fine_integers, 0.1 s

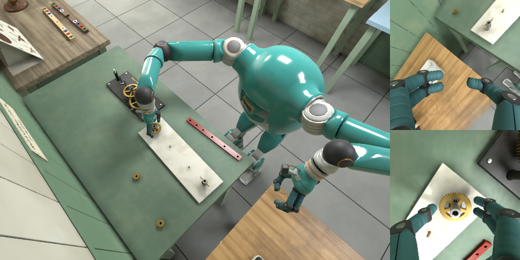R 559 -232 47, 0 0 -100, -72 -69 0, 69, tips 0 -44 146, 12 43 147, -12 43 147. L 433 339 232, 53 -8 -84, -67 -66 -35, 38, tips 0 28 130, 12 -27 130, -12 -27 130. Base. Camera 744 322 956, -31 -40 -86, -79 62 0
55868,-23242,4719,-28873,12330,-14,6923,0,-4360,14580,1152,4281,14680,-1152,4267,14668,43280,33916,23174,-26049,12205,-8018,3778,0,2820,12951,1152,-2668,13049,-1151,-2668,13049,0,0,0

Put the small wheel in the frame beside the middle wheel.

55880,-23183,4474,-28864,12315,-32,6999,0,-4387,14581,1151,4349,14660,-1151,4363,14646,43291,33915,23167,-26049,12206,-8017,3812,0,2797,12941,1152,-2625,13048,-1151,-2625,13048,5,-17,2
